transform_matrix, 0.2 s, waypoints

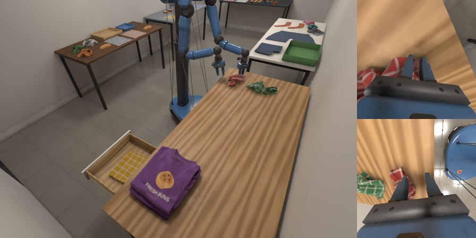R 401 -141 911, 26 1 -96, -96 -3 -26, 44. L 526 124 814, 1 0 -100, 76 64 0, 20. Base. Camera 932 -1645 1798, -42 60 -68, 84 54 -4
right matrix: 0.029 -0.964 0.264 0.401 -1.000 -0.028 0.009 -0.141 -0.001 -0.264 -0.965 0.911; gripper: 0.044
left matrix: -0.644 0.765 0.006 0.526 0.765 0.644 -0.003 0.124 -0.006 0.002 -1.000 0.814; gripper: 0.020
base: 0.000 0.000 0.000

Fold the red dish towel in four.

right matrix: 0.029 -0.964 0.263 0.402 -1.000 -0.028 0.009 -0.140 -0.001 -0.263 -0.965 0.911
left matrix: -0.644 0.765 0.005 0.525 0.765 0.644 -0.003 0.124 -0.006 0.002 -1.000 0.809; gripper: 0.015
